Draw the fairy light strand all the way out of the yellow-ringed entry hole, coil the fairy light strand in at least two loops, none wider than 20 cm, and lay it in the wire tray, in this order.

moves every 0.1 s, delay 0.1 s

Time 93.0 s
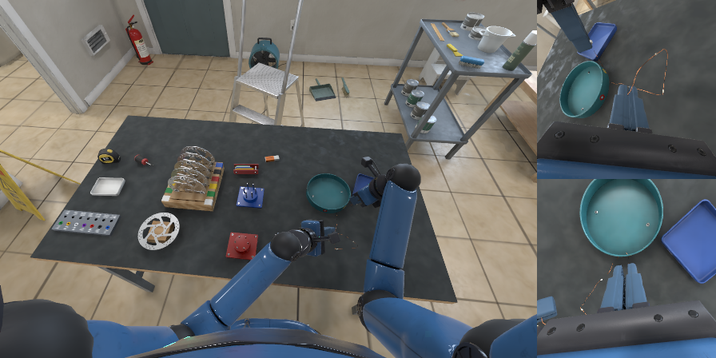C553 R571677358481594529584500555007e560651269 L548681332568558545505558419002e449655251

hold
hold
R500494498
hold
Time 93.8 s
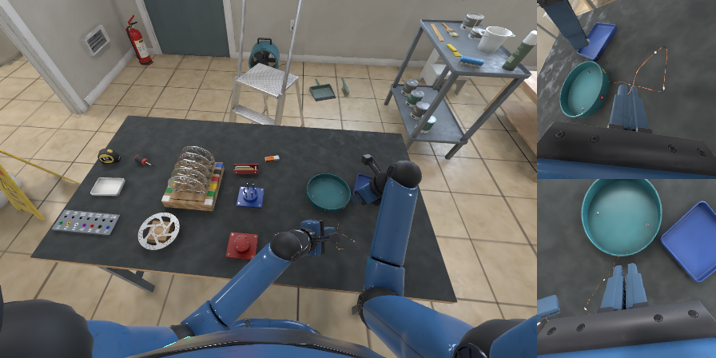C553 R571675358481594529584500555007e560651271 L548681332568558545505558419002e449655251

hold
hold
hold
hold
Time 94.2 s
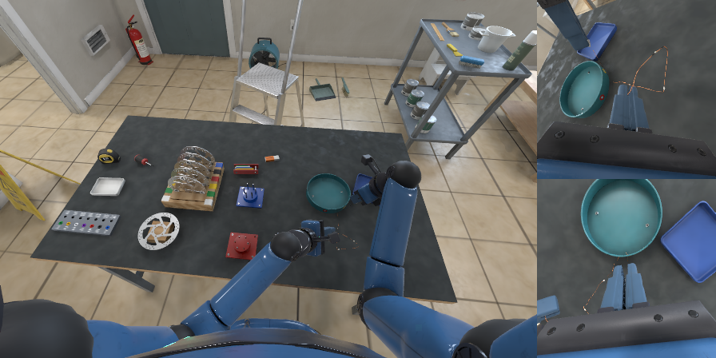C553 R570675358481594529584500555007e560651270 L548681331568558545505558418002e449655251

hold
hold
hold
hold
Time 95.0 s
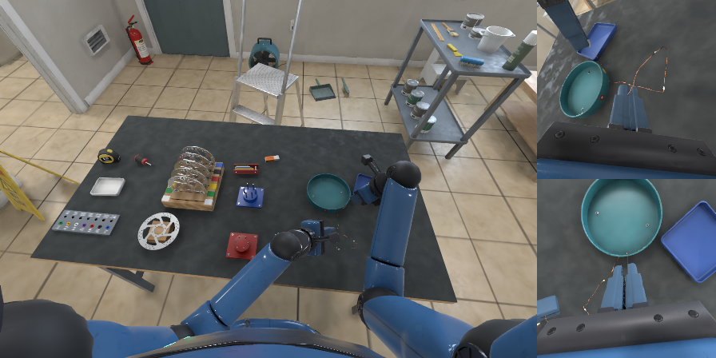C553 R570675358481594529584500555007e560651270 L548681332568558545505558419002e449655251

hold
hold
hold
hold
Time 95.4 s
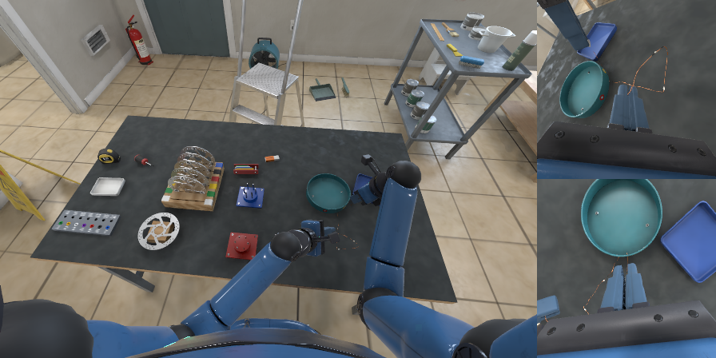C553 R570675358481594529584500555007e560651270 L548681332568558545505558418002e449655251

hold
hold
hold
hold
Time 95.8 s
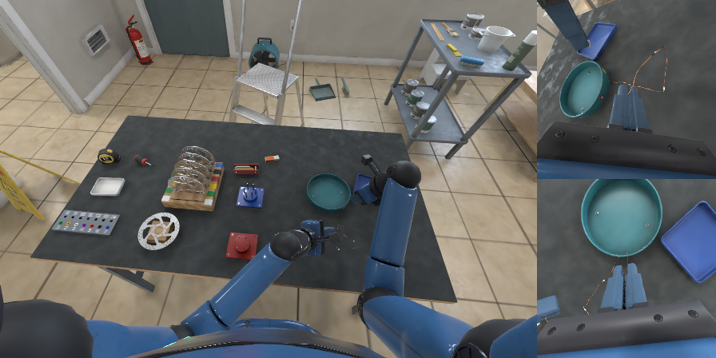C553 R570675358481594529584500555007e560651270 L548681332568558545505558418002e449655251

hold
hold
hold
R502504497501500501500
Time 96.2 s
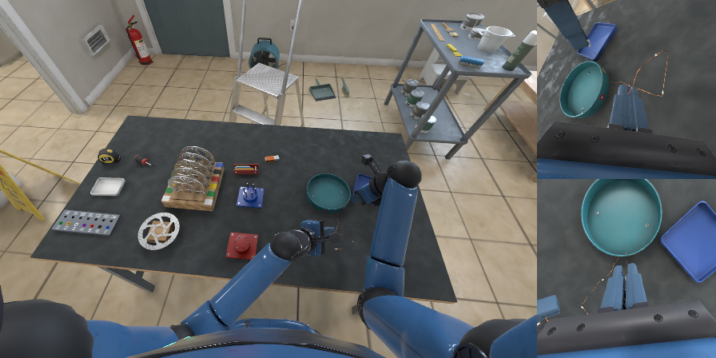C553 R571675358481594529584500555007e560651271 L548681332568558545505558419002e449655251

R503510495502500501500
R503512494503500501500
R504513493503500502500
R505514493504499503500
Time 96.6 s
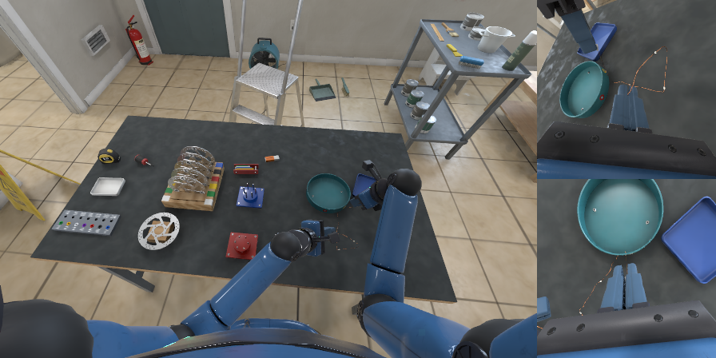C553 R571679357480593531583500555007e560652267 L548681332568558545505558419002e450655251

R505514494505498503500
R506513493505498504500
R508512492506497505500
R508511492507496505500
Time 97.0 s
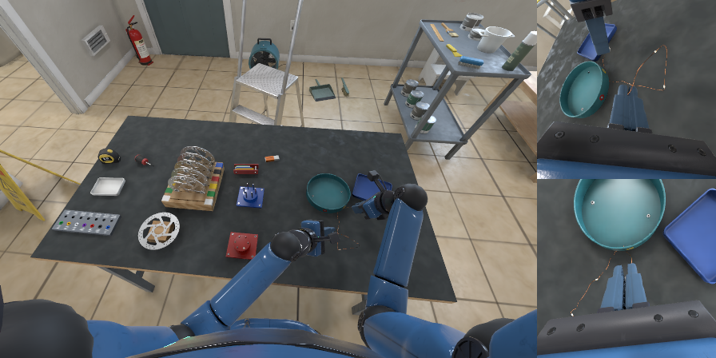C553 R574686354473589538582501557007e560653262 L548681332568558545505558419002e450655252

R507511492507496504500
R507512493507497504500
R507512494507498505500
R506513495507498506500
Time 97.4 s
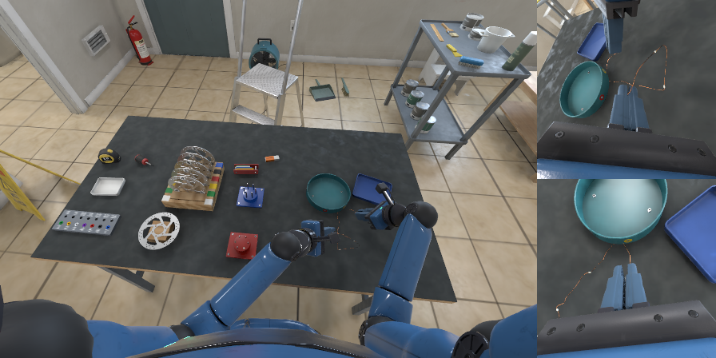C553 R578691351465582545579500562007e559654257 L548681332568558545505558419002e450655252

R505513496507498506500
R505513496507498505500
R506513495506498505500
R506513494506498506500
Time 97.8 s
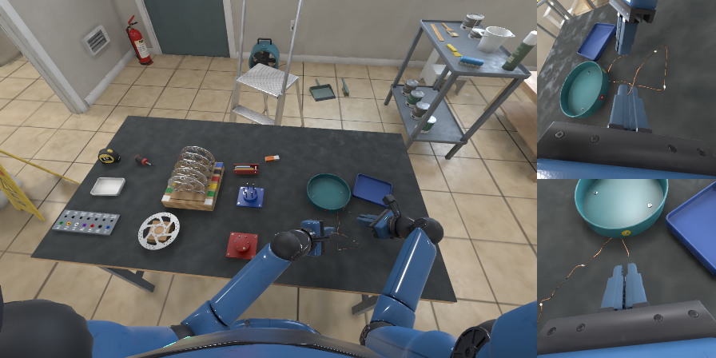C553 R580697349456573552577500564007e559655254 L548681332568558545505558419002e449655252

R507511494507498506500
R509507491506499505500
R510503488505500504500
R511501487504500503500
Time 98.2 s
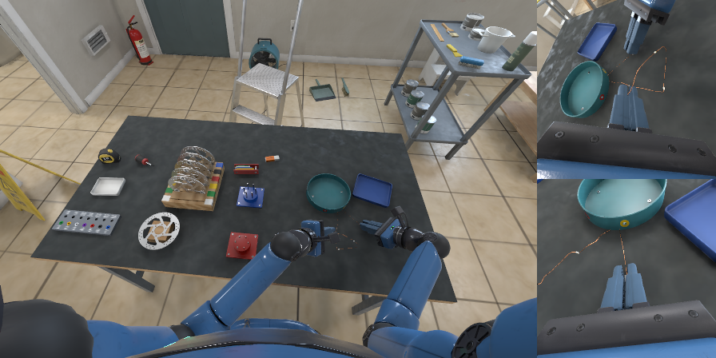C554 R587700343450563559576500565007e562654250 L551680329569558544503558418002e451655251

R512502486504500503500
R513502485503500503500
R513501484502500503500
R508499491502500502500
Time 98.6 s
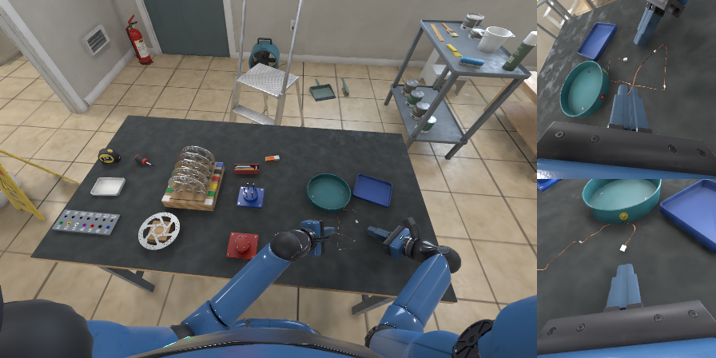C554 R592700337447556563577500564000e563654249 L551680329569558544503558418002e451655251

hold
hold
hold
hold
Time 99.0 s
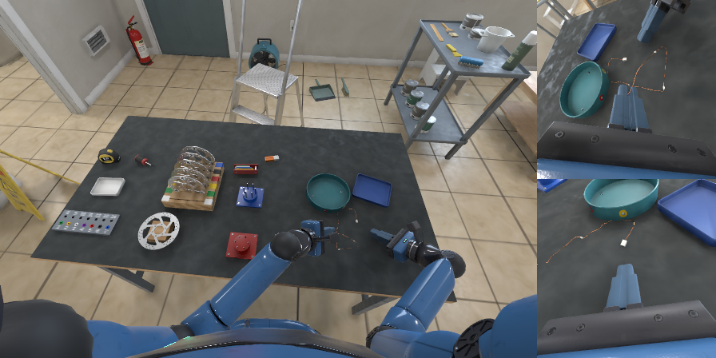C553 R589701339445555563575500566000e561655252 L548681332568558545505558419002e449655252

hold
hold
hold
hold
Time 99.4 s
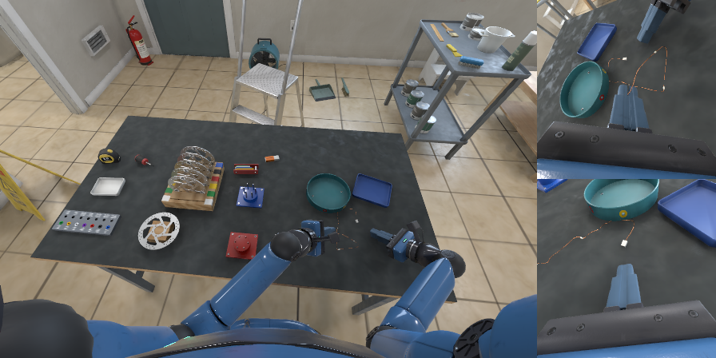C553 R590701339445555563575500566000e561655252 L548681332568558545505558419002e449655252

hold
hold
hold
hold
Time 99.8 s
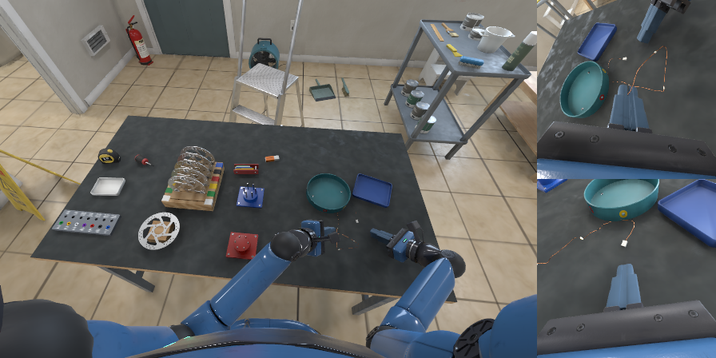C553 R590701339445555563575500566000e562655252 L548681332568558545505558419002e450655252

hold
hold
hold
hold
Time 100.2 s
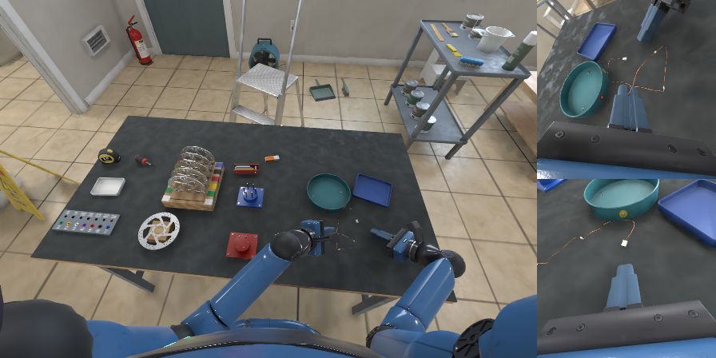C553 R590701339445555563575500566000e562655252 L548681332568558545505558419002e449655252

hold
hold
hold
hold
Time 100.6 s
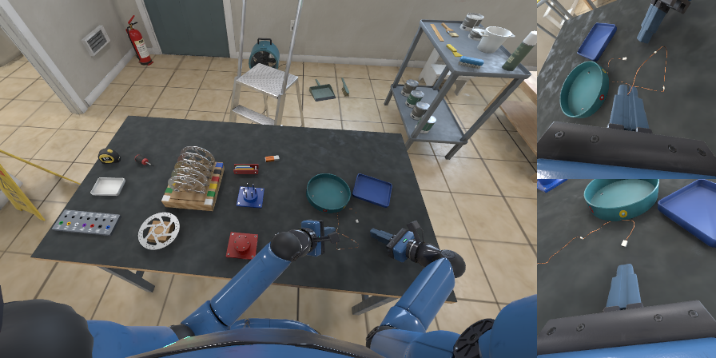C553 R590701339445555563575500566000e562655252 L548681332568558545505558419002e450655252

hold
hold
hold
hold
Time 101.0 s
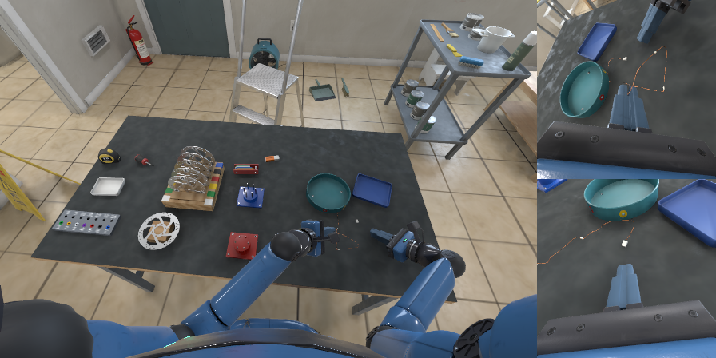C553 R590701339445555563575500566000e562655252 L548681332568558545505558419002e450655252

hold
hold
hold
hold
